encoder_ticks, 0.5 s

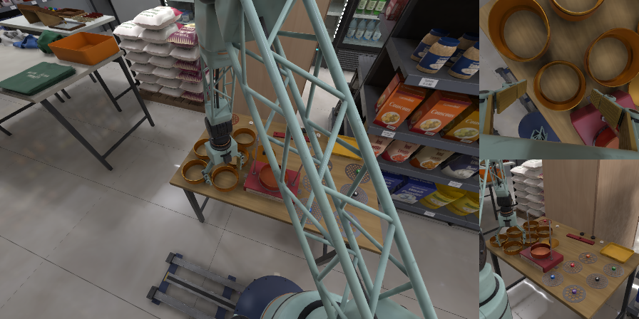R joints -45 50 116 0 15 -7, 510 482 63, -1 -1 -100, 79 -61 0, 163. Torso joints 166. Base. Camera 51 235 854, 58 21 -79, 34 -94 0
1535,2613,3368,2046,2220,1970,163,166,0,0,2048

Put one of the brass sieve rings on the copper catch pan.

1536,2618,3371,2050,2201,1965,162,166,0,0,2048
